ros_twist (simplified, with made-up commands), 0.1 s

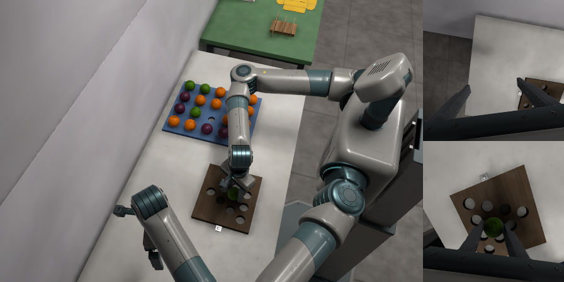R 386 157 857, 0 0 -100, 92 -40 0, 52. L 502 505 1073, 0 0 -100, 41 -91 0, 128. Camera 244 782 2079, 21 -54 -81, -92 -39 2

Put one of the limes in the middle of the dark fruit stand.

right_twist: {linear: {x: 0.001, y: -0.001, z: -0.026}, angular: {x: 0.00, y: 0.00, z: 0.00}}
right_gripper: {position: 0.050}
left_twist: {linear: {x: 0.000, y: 0.000, z: 0.000}, angular: {x: 0.00, y: 0.00, z: 0.00}}
left_gripper: {position: 0.128}
